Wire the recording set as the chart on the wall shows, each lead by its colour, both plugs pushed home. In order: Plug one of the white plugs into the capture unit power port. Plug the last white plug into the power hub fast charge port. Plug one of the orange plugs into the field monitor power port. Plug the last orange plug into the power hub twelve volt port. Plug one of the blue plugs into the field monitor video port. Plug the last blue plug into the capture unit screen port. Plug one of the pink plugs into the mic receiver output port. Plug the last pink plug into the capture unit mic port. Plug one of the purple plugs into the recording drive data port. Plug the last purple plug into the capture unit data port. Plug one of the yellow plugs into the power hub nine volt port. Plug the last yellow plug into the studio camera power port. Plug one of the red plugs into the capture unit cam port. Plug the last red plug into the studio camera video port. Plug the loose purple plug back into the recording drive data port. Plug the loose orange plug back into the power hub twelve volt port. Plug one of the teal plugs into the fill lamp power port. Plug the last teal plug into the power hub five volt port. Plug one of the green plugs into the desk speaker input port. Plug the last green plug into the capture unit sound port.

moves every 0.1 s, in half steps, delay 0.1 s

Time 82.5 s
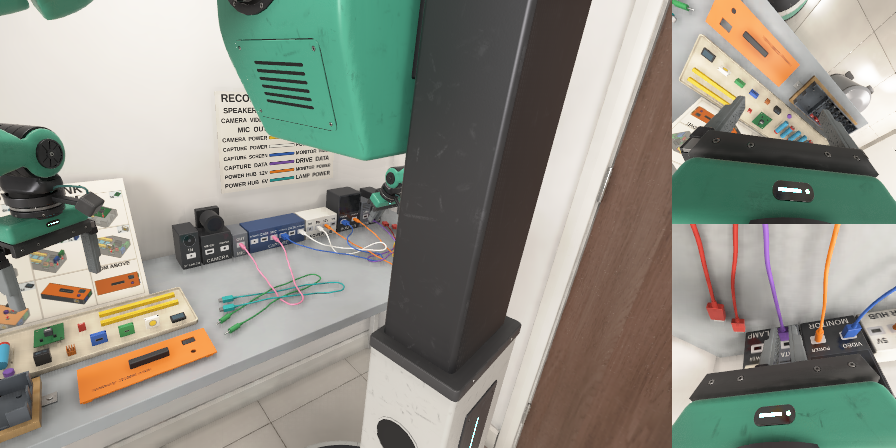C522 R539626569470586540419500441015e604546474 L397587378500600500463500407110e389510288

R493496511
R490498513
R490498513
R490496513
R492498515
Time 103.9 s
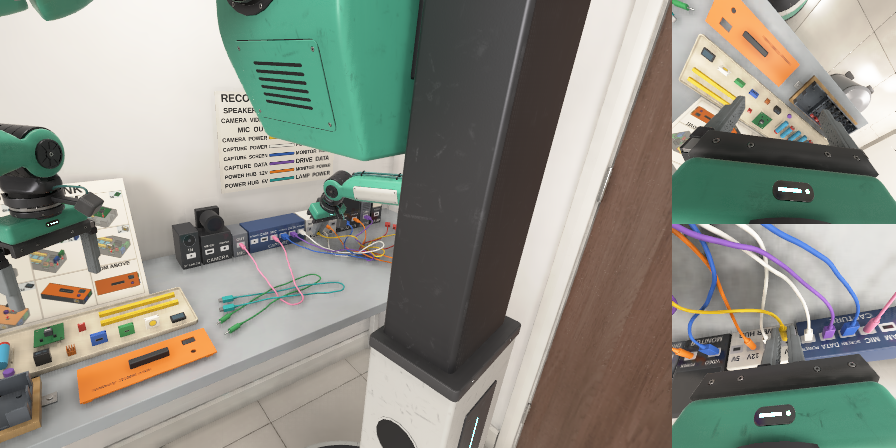C522 R490626534470586541419500441011e583563460 L397587378500600500463500407110e389510288

R502498499
hold
R500498500
R497498505
R492498512
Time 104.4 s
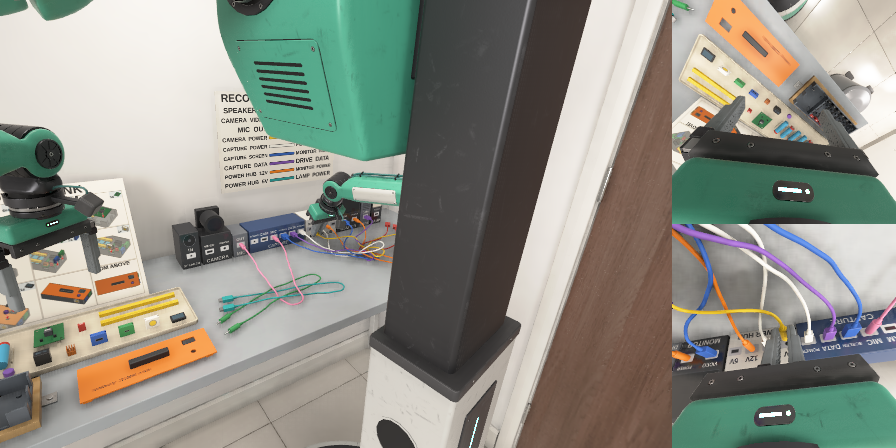C522 R489627534470587540419500441011e582563460 L397587378500600500463500407110e389510288

R490498516
R492498515
R492498512
R492498515
R490498519
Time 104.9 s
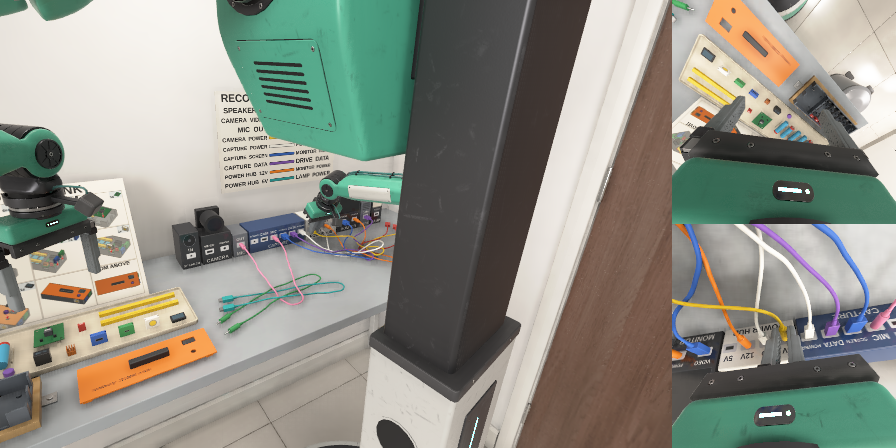C522 R487627538471587540419500441011e579563463 L397587378500600500463500407110e389510288

R488498520
R491498518
hold
hold
R495498510
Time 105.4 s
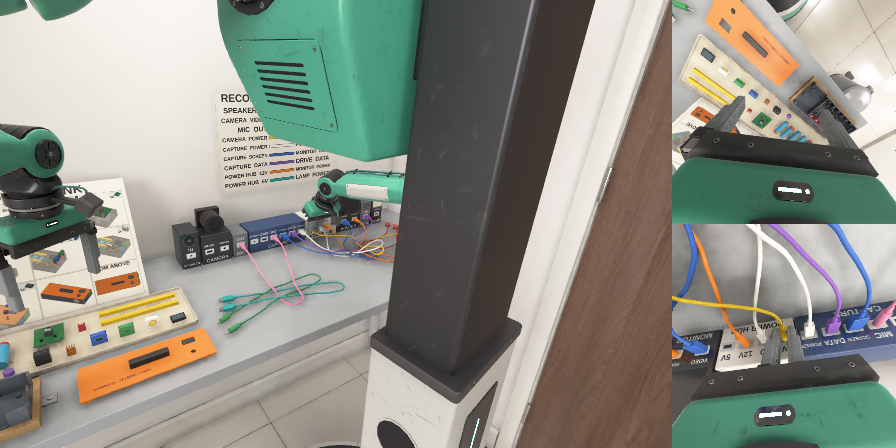C522 R486627539471588539419500441011e577563464 L397587378500600500463500407110e389510288

R497498505505500503514
R500498503505500503508
R502496499
R511476491
R518456487500502500500
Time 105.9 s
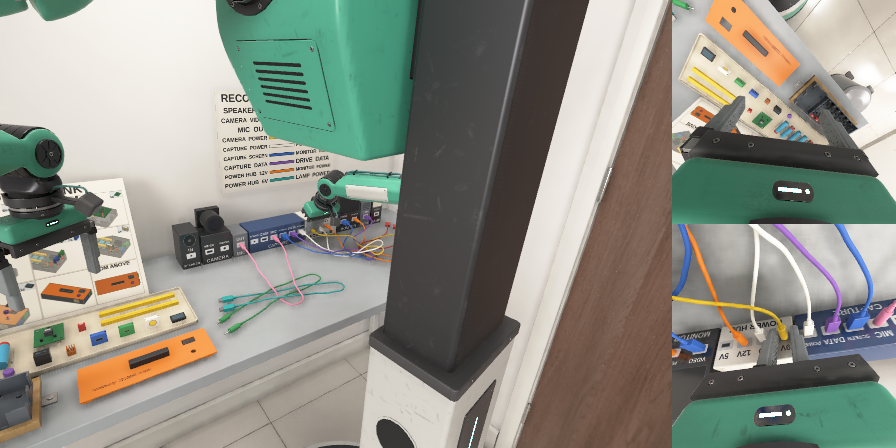C522 R486626539470586541419500441019e577563463 L396587378500600500464500407110e389510288

R533452490500512500500
R547460499500522500507
R556474507500528500500
R560486512500534500500
R561496513500536500500
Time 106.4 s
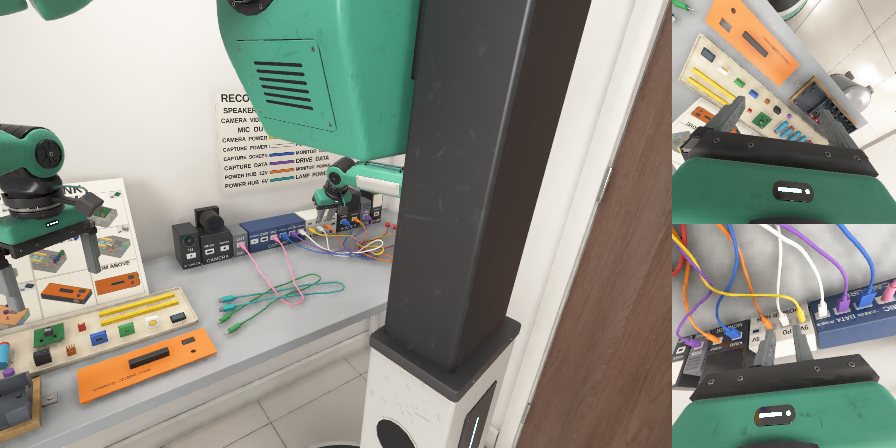C522 R497616538478586545410500456026e584562459 L397587378500600500463500407110e389510288

R561498513500536500500
R563500515500536500500
R561500516500538500500
R561500513500536500500
R561500513502536499500e497504487
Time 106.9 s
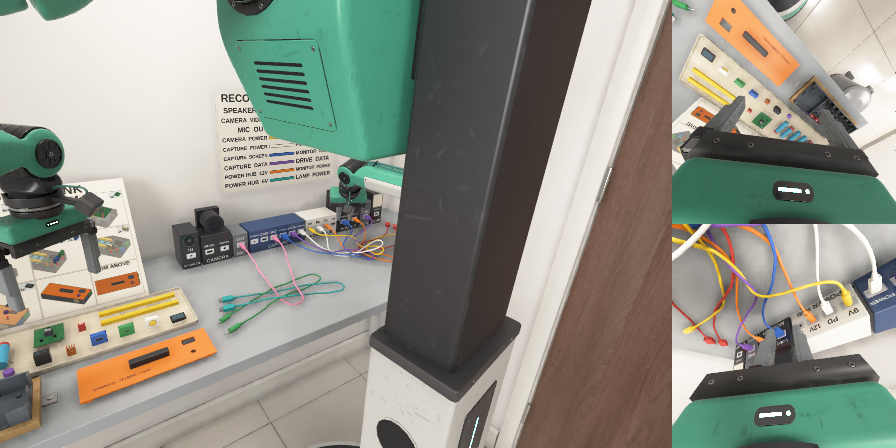C522 R514616543494587550401499490026e585564451 L397587378500600500463500407110e389510288

R561500513502536499500
R561500513499536498500
R561500513500536500500
R561498513500536500500
R562500511500536500500
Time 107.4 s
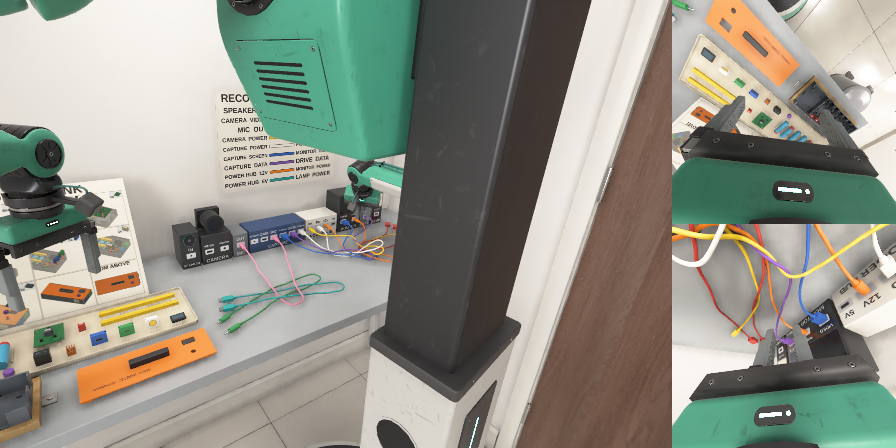C522 R531616547511587549403499524026e583566448 L397587378500600500463500407110e389510288

R561498513502536499500
R561498513500536497500
R559498513500536500500
R560500512500536500500
R563500512500536500500
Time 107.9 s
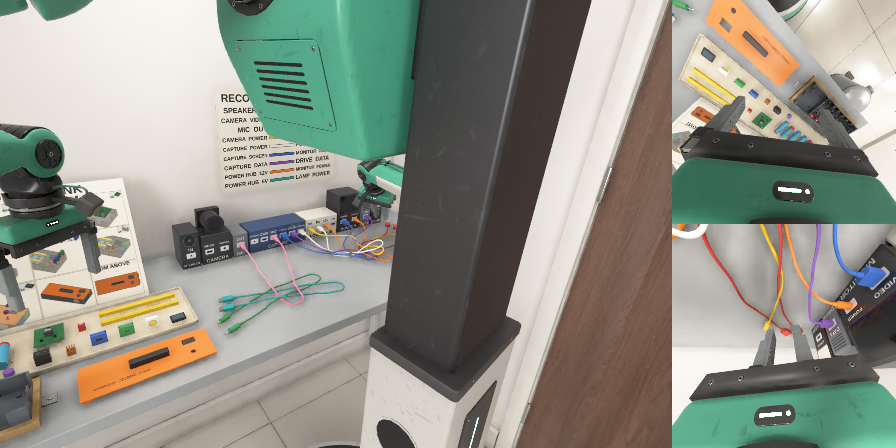C522 R547616551527587541417499556026e579567447 L397587378500600500463500407110e389510288

R561500513500536500500e490498516
R560500512500536500500e491498521
R560504512502536499500
R557510512502536499500
R545520506500534500500
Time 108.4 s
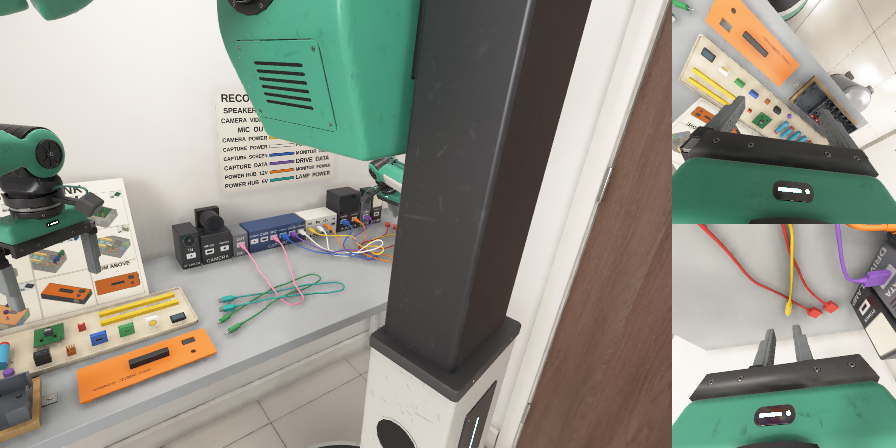C522 R563617555540587530441499581026e576567451 L397587378500600500463500407110e389510288

R528528502500530500500
R514520501500516500500
hold
R502498499500500500500
hold
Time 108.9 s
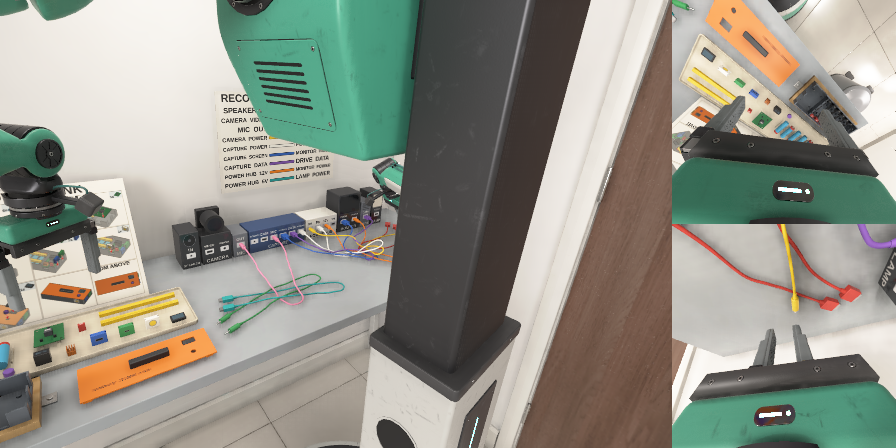C522 R569622556544587522456499590026e572567454 L397587378500600500463500407110e389510288

R501502502
R503512521500502500500
R504524539
R503540531500502500500
R503550513
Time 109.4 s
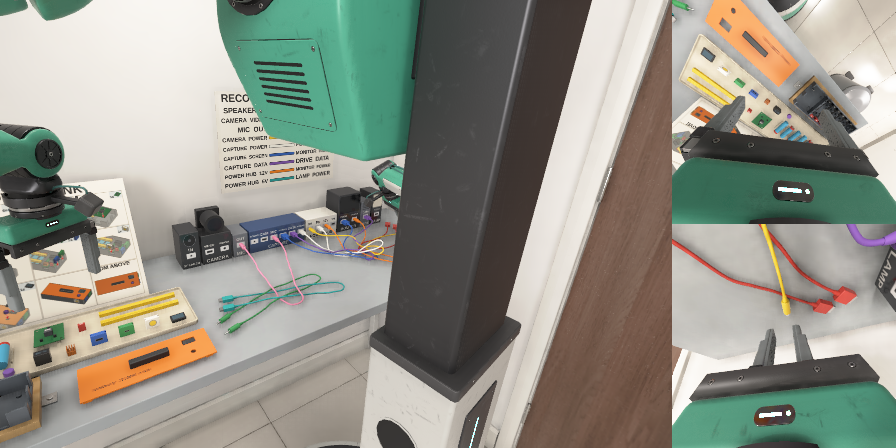C522 R569626561545587521457500590026e570566459 L397587378500600500463500407110e389510288

R501544502
R499530498
R490516495
R482504491
R481502490
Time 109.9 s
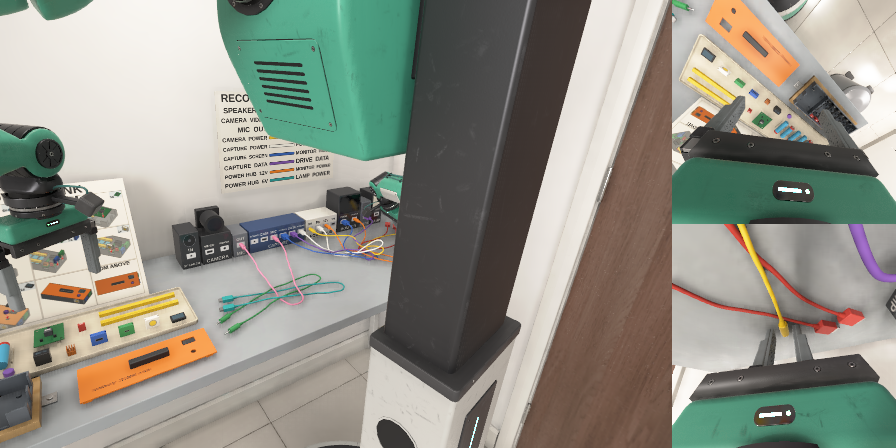C522 R568635561545587521458500591026e566566462 L397587378500600500463500407110e389510288

R485504492
R493504495
R496504495498500501475
R499504496498500501500
hold
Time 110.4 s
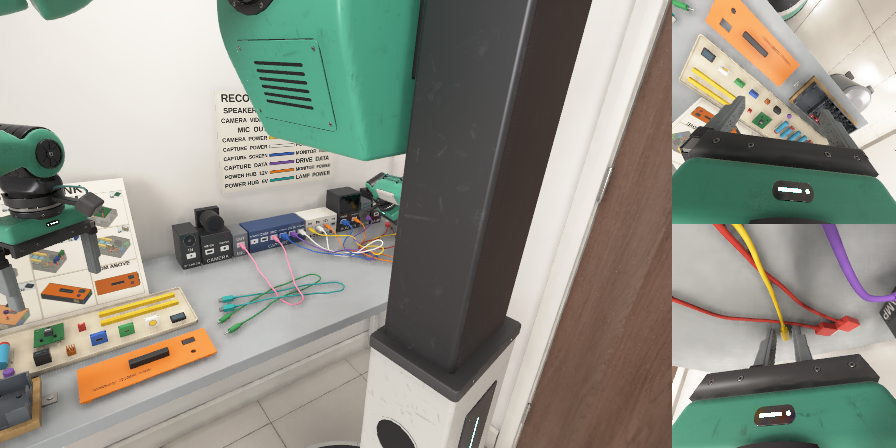C522 R565635560545587522458499591014e565566461 L397587378500600500463500407110e389510288

hold
hold
hold
R500484497
R496462495500498500500e512500492
R491436492500490500500e523502483
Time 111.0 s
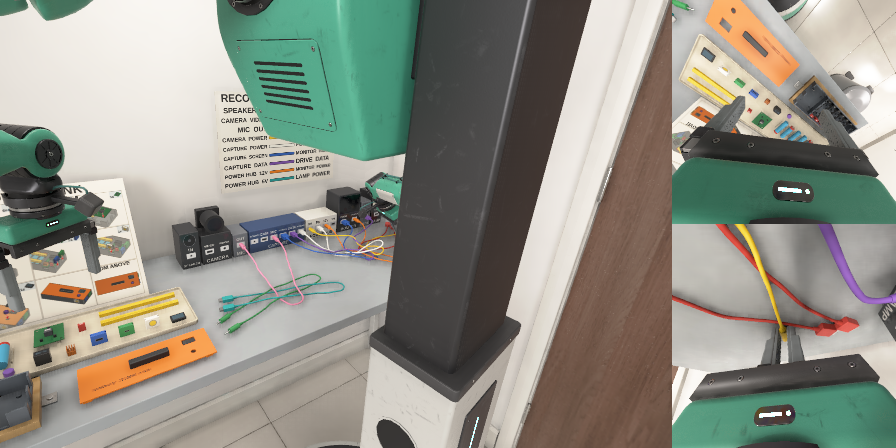C522 R565634560545587521457500590011e565566460 L397587378500600500463500407110e389510288

R480424486500480500500e526504475
R457434468500472500500
R433456452500466500500
R418478441500466500500
R413494438500466500500
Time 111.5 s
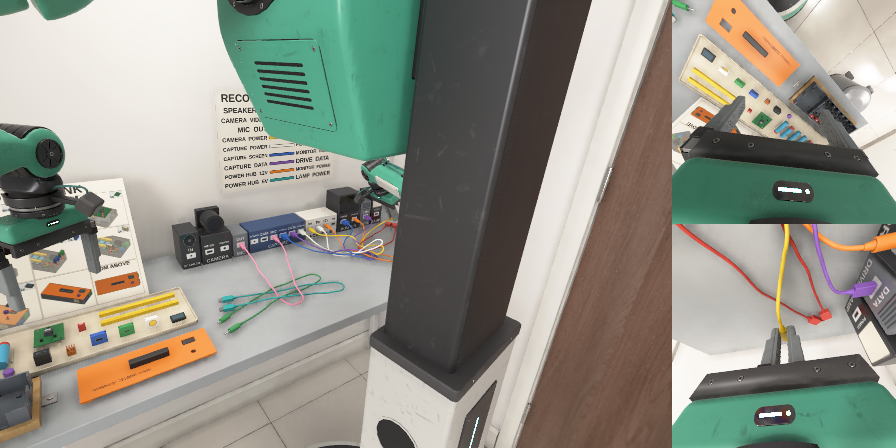C522 R555618553539587531439499580011e571568451 L397587378500600500463500407110e389510288

R411500436498464501500e505506456
R413500435498464501500e507504459
R415502434500466500500e502504462
R413500435500466500500e498502467
R413500435500464500500e499502472
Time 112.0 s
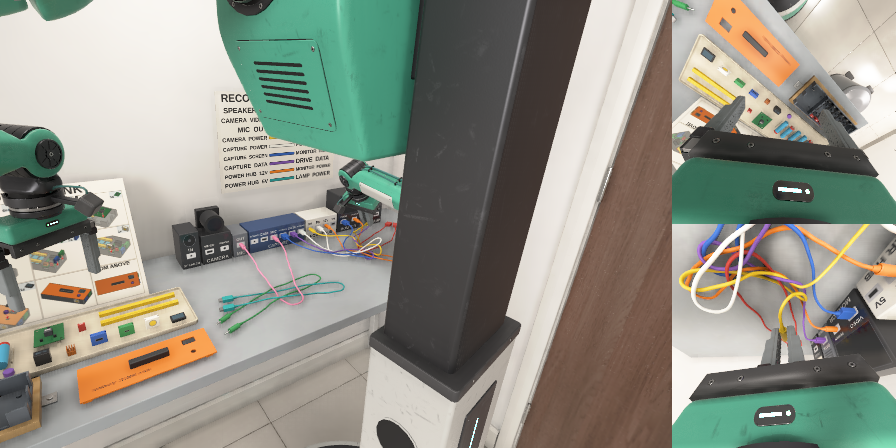C522 R531617535527587542417500555011e572570438 L397587378500600500463500407110e389510288

R411500436500464500500e496502474
R413500438498466501500e493502480
R411500439498466501500e488502486
R407500443498466501500e484504493
R403498448498464501500
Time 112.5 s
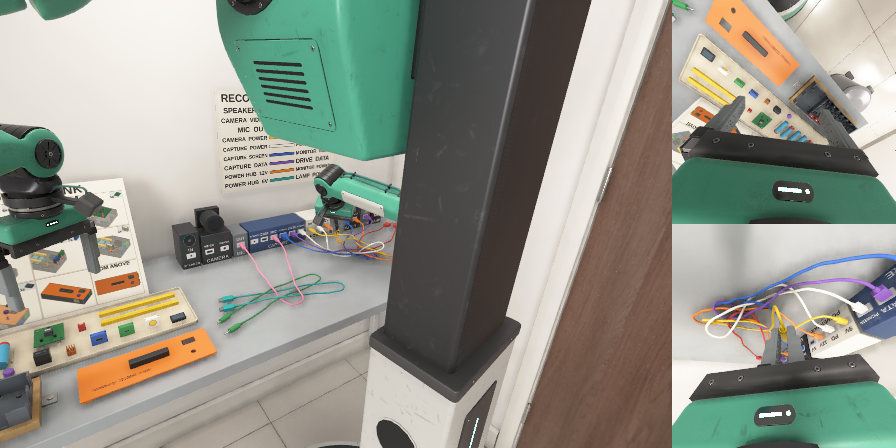C522 R506617518513587549403500525011e571570431 L396587378500600500463500407110e389510288

R403498454500464500500
R401500455501466502500
R400498457500466503500
R399498455498466501500e463502518
R399496455498464501500
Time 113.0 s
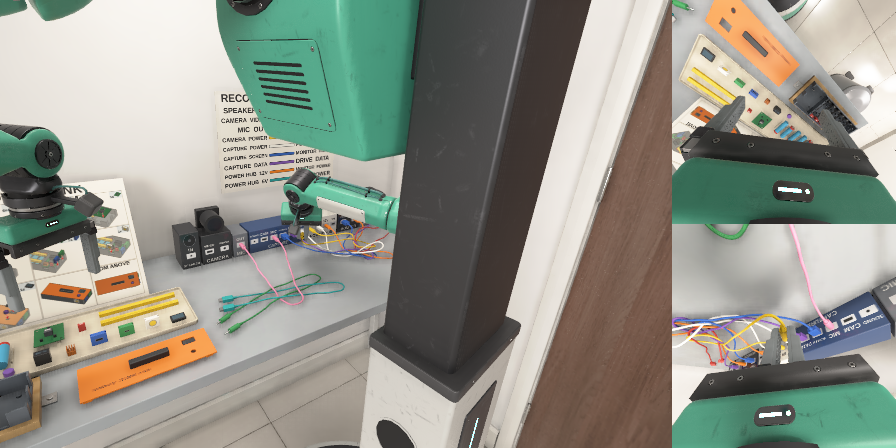C522 R478617504496586550400500492011e563572432 L396587378500600500463500407110e389510288

R400498457498464501500
R400498457498466501500
R400498457498466501500
R398502458500464503500
R405510465500466503500
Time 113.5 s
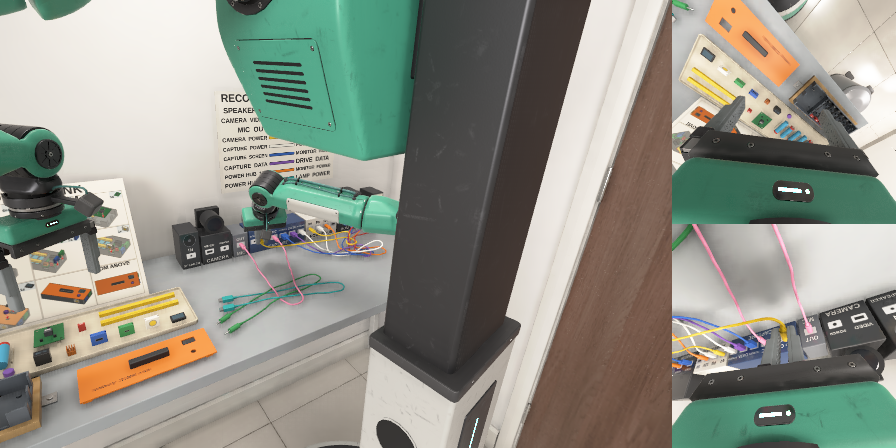C522 R450617492480587546409501459011e549572436 L396587378500600500463500407110e389510288

R423524484498474501500
R446538504498484501500e458492531
R468536514
R486528514498498501500
R497514508
